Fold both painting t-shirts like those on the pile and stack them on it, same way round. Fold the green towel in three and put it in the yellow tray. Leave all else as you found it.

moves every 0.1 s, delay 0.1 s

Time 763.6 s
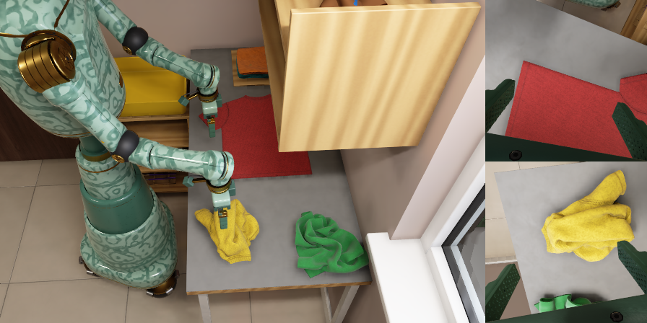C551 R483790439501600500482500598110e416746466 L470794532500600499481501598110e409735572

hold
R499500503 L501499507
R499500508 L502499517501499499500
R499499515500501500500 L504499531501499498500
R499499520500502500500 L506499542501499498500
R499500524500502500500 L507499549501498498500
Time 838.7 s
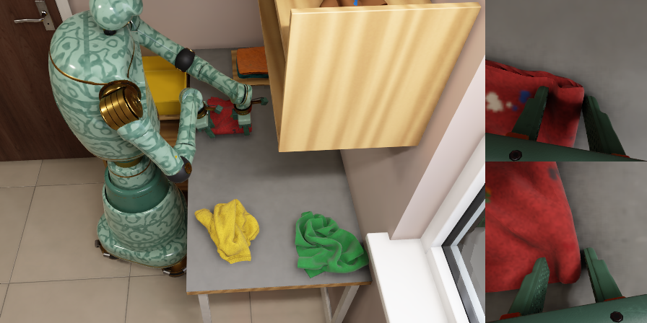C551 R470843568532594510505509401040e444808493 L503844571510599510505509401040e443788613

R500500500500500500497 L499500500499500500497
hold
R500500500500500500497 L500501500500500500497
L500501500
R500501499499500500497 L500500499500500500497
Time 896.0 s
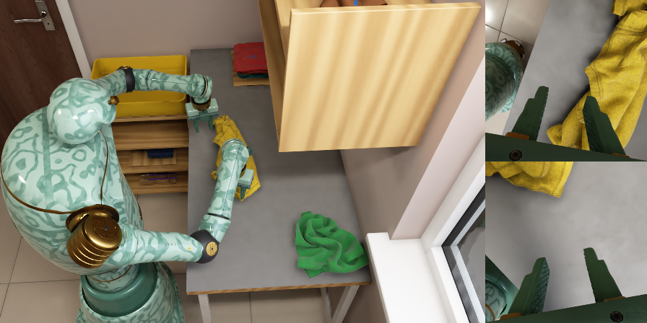C551 R493815472500600500597500477040e471785407 L463817546501600500597499525040e395774568

R487500518501482500500e493501515 L494501486
R486500517501482500500e493500515 L494501487
R487501517500483500500e492499515 L493501487500499500500
R487501518500482500500e491499516 L494501487499498500500
R487501517500483500500e492499515 L494501487
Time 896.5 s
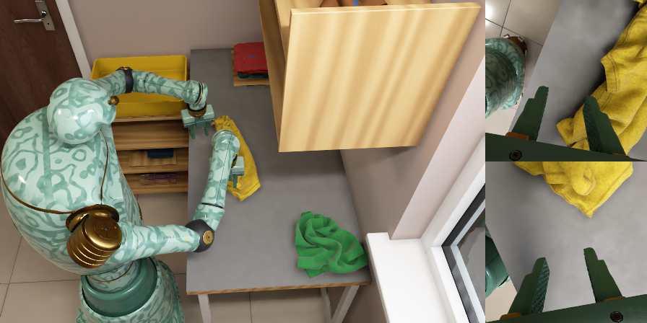C551 R486816482500600500600500510040e467784415 L459818539501600500596499527040e394774568

R490501513500486500500 L495501489500499501500
R493500510501490500500 L496500492
R496499505501495500500 L498499495
hold
hold
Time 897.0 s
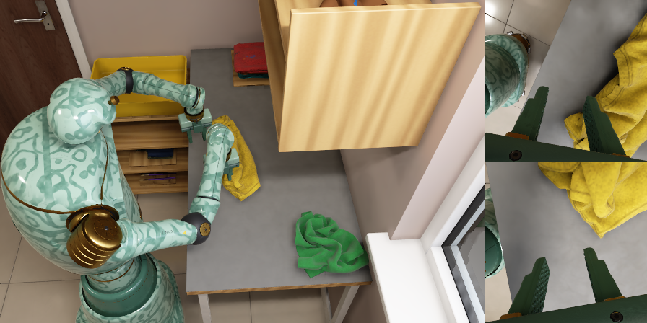C551 R482816487500600500596500529040e465784421 L457818534500600500596500529040e394775568

R500500499500500500500 L500500500
hold
B500505497
B502514492
B503524486
B504533480
B506541476
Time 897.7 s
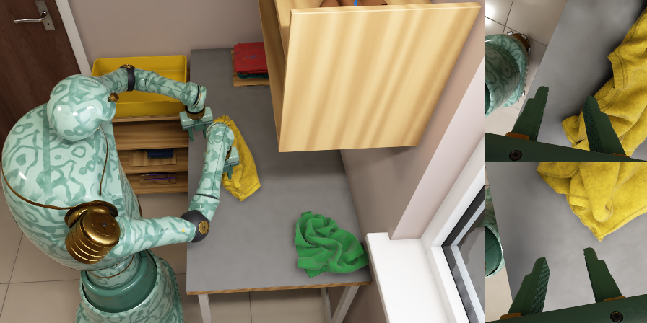C551 R482816490500600500596500527040e463784424 L458818538500600500596500527040e396775573

B507547472
B507550470
B508553469
B508553469
B507551470
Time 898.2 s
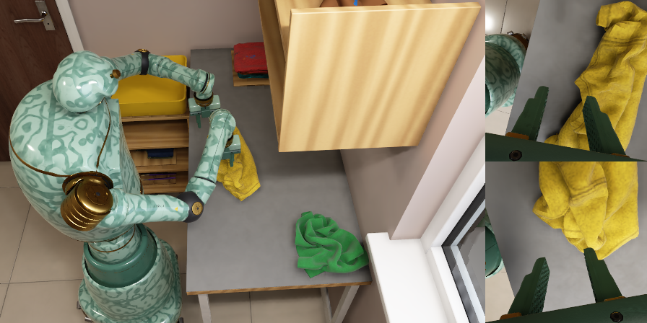C551 R484816505500600500599500517040e458784441 L465818555500600500599500516040e407775596

B506547473
B506541476
B505533481
R500500499 B503524487
B501513492
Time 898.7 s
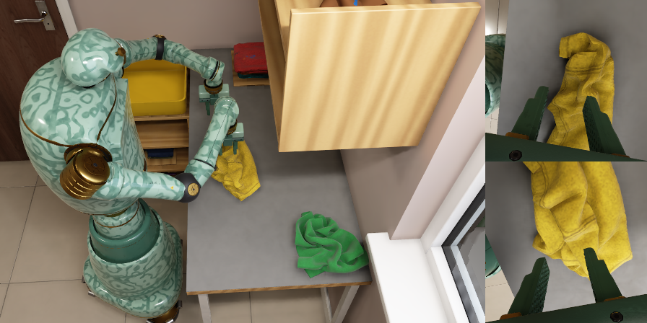C551 R487816519500600500600500507040e455784457 L473819570500600500600500507040e419775616

hold
hold
hold
hold
hold
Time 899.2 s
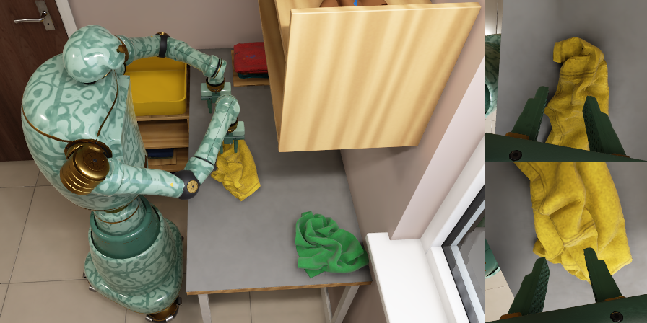C551 R487816520500600500600500506040e455784459 L474818572500600500600500506040e421775619

hold
hold
R500503500500499500495 L500503499500500500494
R500506500500498500500 L500507499
R500509500500497500500 L499511498
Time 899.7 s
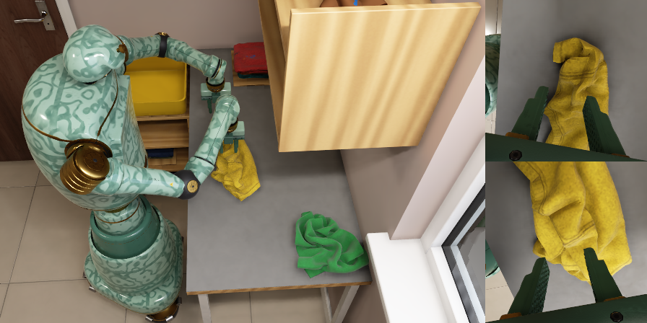C551 R487817520500600500600500506036e454784460 L474819572500600500600500506034e421775619

R500512500500496500500 L499514497
R501514500500495500500e490509504 L499515497
R501514499500495500500e489510504 L500515498
R500514500500495500500 L500516499500501499500
R500514500500495499500 L500516498
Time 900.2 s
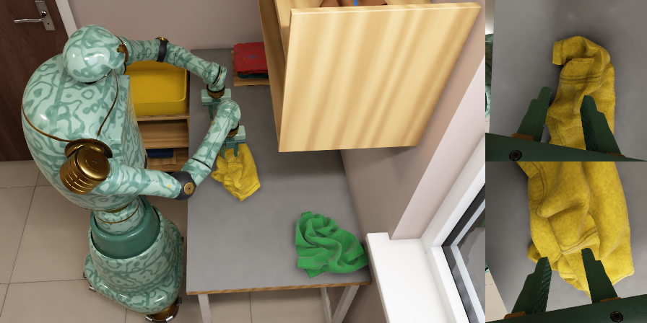C551 R488823520499600500599501514035e451788461 L474826571499600500600501506034e419779617

R500514500500497499500 L499515499
R499514500 L499515499
R499514500500499500500 L500515499
R500514500 L500516499
R500514500 L499516500
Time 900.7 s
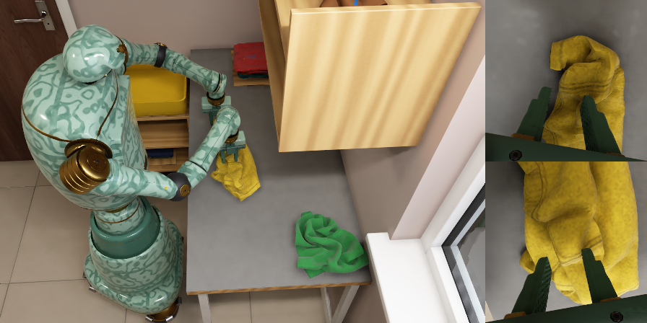C551 R487831520500600500598500519035e447791462 L474835570500600500600500505034e417784614

R500513500 L499515500
R499511500 L500512500e496508494
R499508499 L500508500
hold
hold
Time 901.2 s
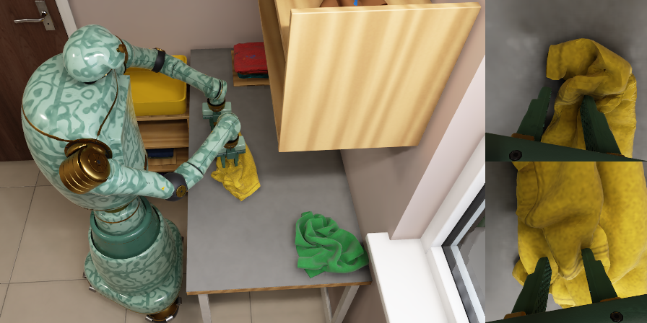C551 R488838520500600500598500519035e443793464 L474842570500600500600500505034e415788612

L500500499
R500500500
hold
hold
R500499500500500500496 L499499500500500500496
hold
